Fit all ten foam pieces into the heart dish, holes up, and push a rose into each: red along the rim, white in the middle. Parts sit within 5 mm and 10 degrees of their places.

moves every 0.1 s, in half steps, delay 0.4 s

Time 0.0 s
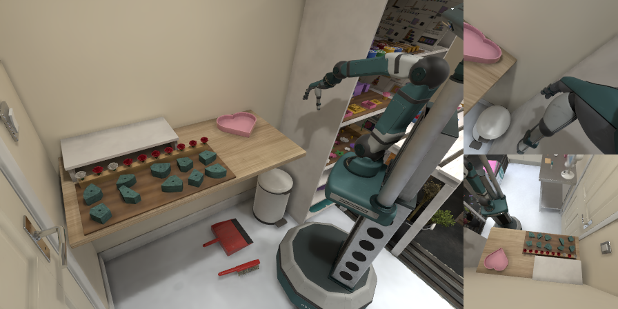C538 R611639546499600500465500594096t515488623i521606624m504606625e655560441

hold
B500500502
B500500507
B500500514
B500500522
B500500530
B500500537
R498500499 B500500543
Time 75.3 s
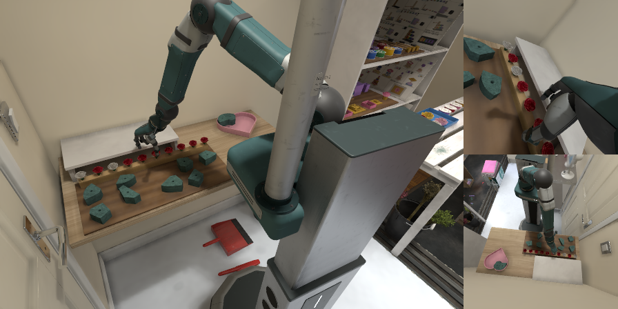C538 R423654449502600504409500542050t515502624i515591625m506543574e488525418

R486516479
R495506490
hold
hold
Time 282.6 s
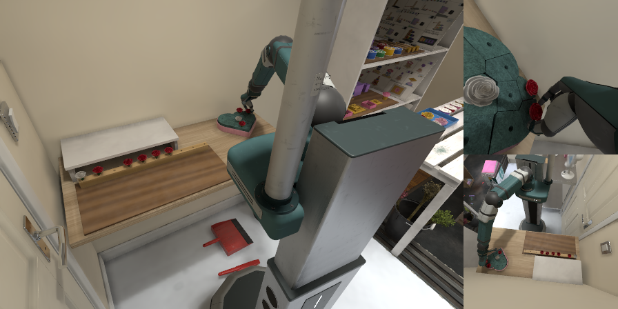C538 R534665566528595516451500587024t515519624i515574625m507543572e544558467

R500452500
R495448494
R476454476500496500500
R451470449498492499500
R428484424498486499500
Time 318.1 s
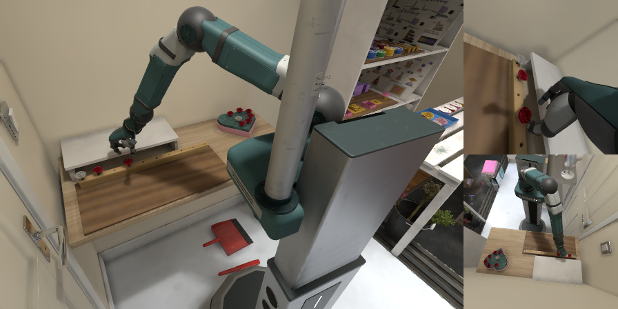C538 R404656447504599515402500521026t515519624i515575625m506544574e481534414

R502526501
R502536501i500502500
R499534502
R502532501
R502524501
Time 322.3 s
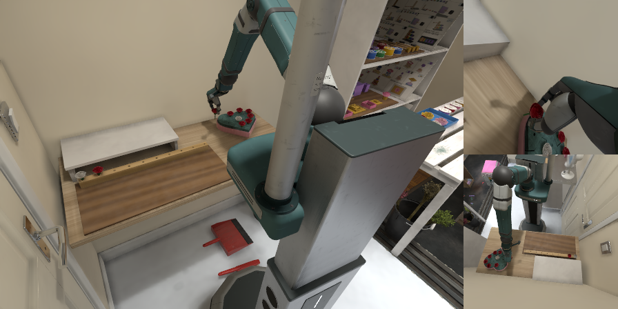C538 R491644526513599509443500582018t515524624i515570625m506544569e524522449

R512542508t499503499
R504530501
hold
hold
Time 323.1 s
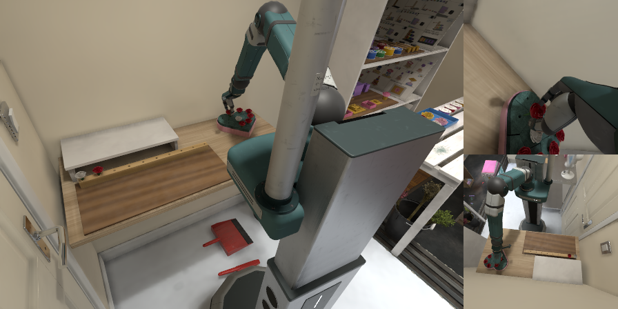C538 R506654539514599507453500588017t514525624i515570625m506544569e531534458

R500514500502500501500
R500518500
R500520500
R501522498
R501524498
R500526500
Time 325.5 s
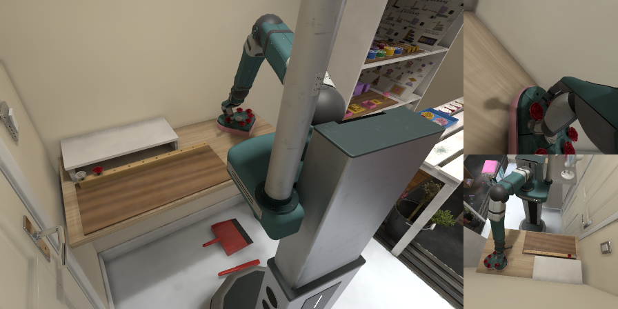C538 R506665539514599508452499588023t514521624i515574625m506544569e531542461

R500478500m500500501
R500460500
R501448498
R485450487499498502500
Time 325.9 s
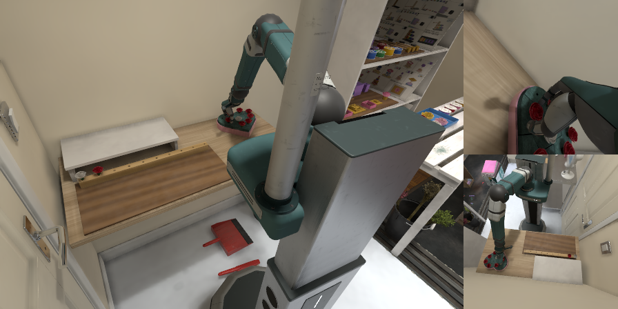C538 R506665539514599508452499588025t515519624i515575625m506543573e531541461

R460462466499494502500
R432478443497488501500
R411490423497484503500
R400498413497482503500
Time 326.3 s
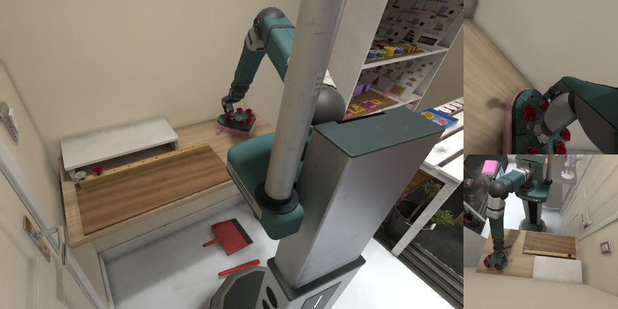C538 R506658539514599508452499588026t515518625i515575625m506543574e531536459

R394500410497482503500
R393500409497480503500
R393500407497480503500
R395500408497480503500
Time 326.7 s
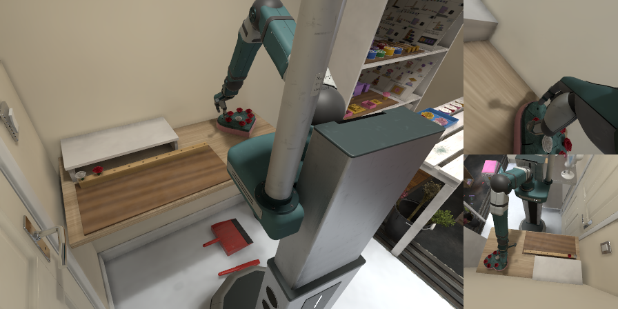C538 R491652527511599508445499584026t515518625i515575625m506543574e523528452

R393500407497480503500
R393500409497480503500
R393500407495480503500
R393500407495480503500
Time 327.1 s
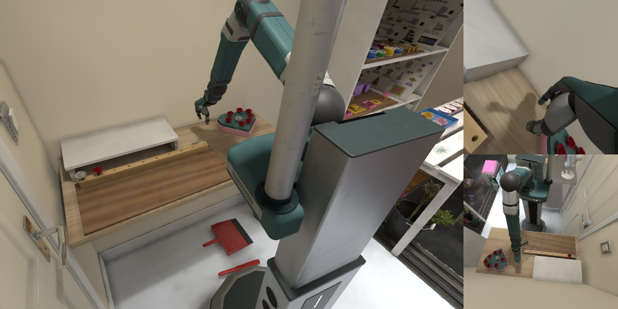C538 R472652511509599508435499576026t515518625i515575625m506543574e514526446

R393500407497480503500
R391500407497480503500
R391500407495480503500
R393500407495482503500
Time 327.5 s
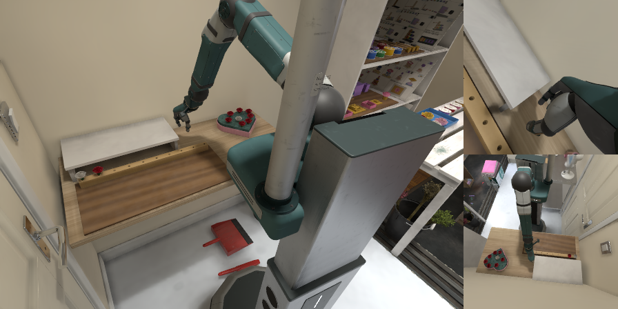C538 R451652493506600507425500566026t515518625i515575625m506543574e504525438

R395500408497482503500
R395500408497482503500
R394500405497482503500
R394500405495484503500
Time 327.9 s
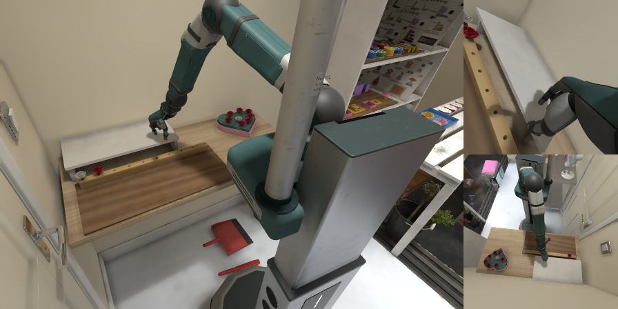C538 R429652475503600505416500554026t515518625i515575625m506543574e493527429

R395500408496484501500
R400502411497486501500
R410508419497486503500
R428512435497490501500
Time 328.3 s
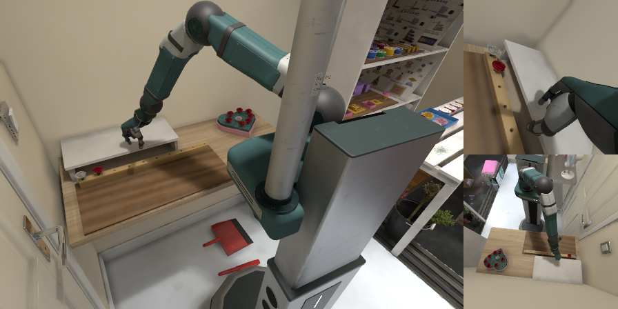C538 R405653454501600503409500542026t515518625i515575625m506543574e482534417

R451514455499492502500
R472510474
R487506488
hold
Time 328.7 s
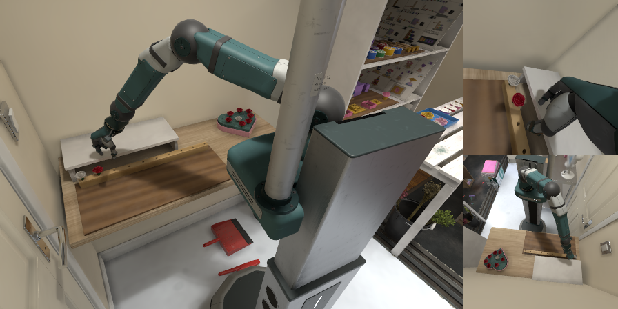C538 R387653439501600500406501533026t515518625i515575625m506543574e477542410

hold
hold
R503512503t500497500i500502500
R503524505
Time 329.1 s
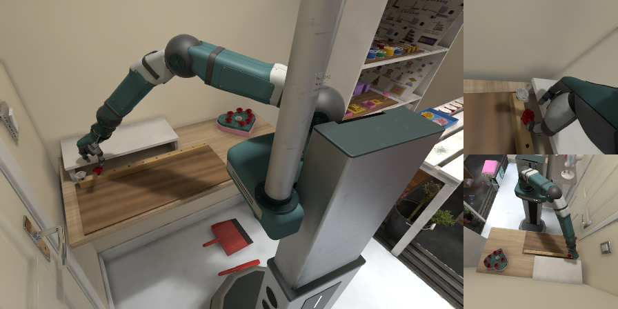C538 R380656433500600500405500530026t515518625i515575625m506543574e474548407

R503534505i500502500
R501534504
R501532503
R502526501
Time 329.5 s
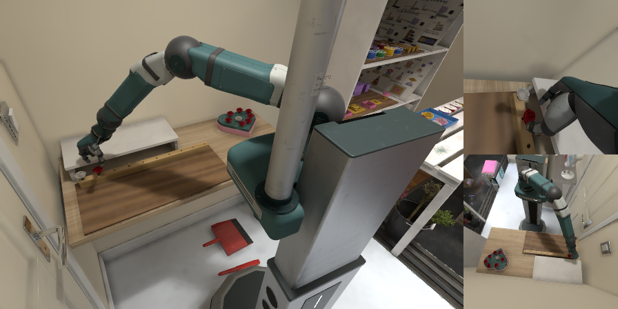C538 R380657433500600500405500530028t515517625i515576625m506543574e474548407

hold
R500504500
hold
hold
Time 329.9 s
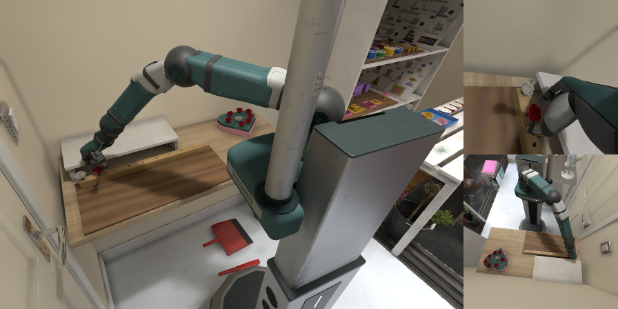C538 R380664434500600500405500530030t515516625i515578625m506543574e473554408

Rt500512500i500488500
hold
Rt500503500i500498500
Rt501503499i501498499m500500499
R500494500m500500497
R500486500t500506499i500495499
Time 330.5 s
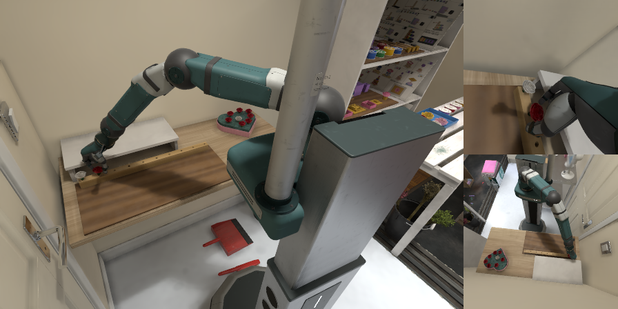C538 R380665434500600500405500530022t515521625i515572626m506543574e473555408

R500470500t500505499m500500497
R500452500
R500438500m500500498
R502432501
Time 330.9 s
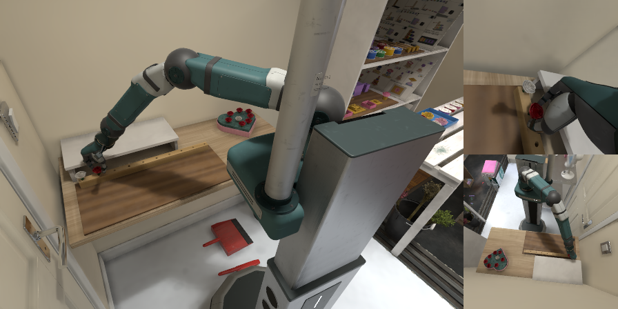C538 R380665434500600500405500530020t515523625i516571625m506544573e473555408

R513436512498504499500
R533444536498508499500
R560460561500512500500
R582480585500516500500
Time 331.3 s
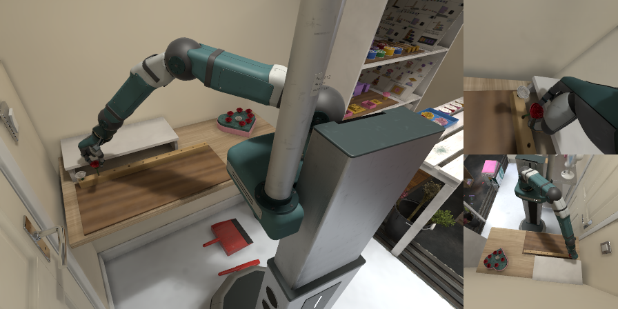C538 R380656434500600500405500530018t515524624i515571625m506544570e474548408

R593496597501520498500
R596502600499522497500
R598500601501522498500
R599498603500522500500
